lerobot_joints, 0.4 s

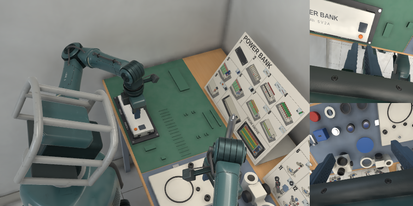R joints 141 42 -109 104 -50 98 -122, 376 -178 270, 0 0 -100, 0 100 0, 110. L joints 88 73 -65 135 106 -106 -116, 301 273 129, 0 0 -100, 0 -100 0, 15. Torso joints 247. Base. Camera 85 -511 1125, 23 61 -76, 93 -36 -1
{"right_j1.pos": 141.2, "right_j2.pos": 41.8, "right_j3.pos": -109.5, "right_j4.pos": 104.0, "right_j5.pos": -50.4, "right_j6.pos": 97.6, "right_j7.pos": -121.7, "right_grip.pos": 100, "left_j1.pos": 88.4, "left_j2.pos": 73.5, "left_j3.pos": -65.2, "left_j4.pos": 134.6, "left_j5.pos": 106.4, "left_j6.pos": -106.3, "left_j7.pos": -116.4, "left_grip.pos": 13, "t1.pos": 247.5, "forward.pos": 0.0, "left.pos": 0.0, "turn_left.pos": 0.0}

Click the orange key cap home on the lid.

{"right_j1.pos": 141.2, "right_j2.pos": 41.8, "right_j3.pos": -109.5, "right_j4.pos": 104.1, "right_j5.pos": -50.4, "right_j6.pos": 97.6, "right_j7.pos": -121.7, "right_grip.pos": 100, "left_j1.pos": 92.1, "left_j2.pos": 70.6, "left_j3.pos": -62.5, "left_j4.pos": 130.8, "left_j5.pos": 111.0, "left_j6.pos": -111.3, "left_j7.pos": -115.6, "left_grip.pos": 55, "t1.pos": 247.5, "forward.pos": -0.1, "left.pos": 0.1, "turn_left.pos": 0.0}
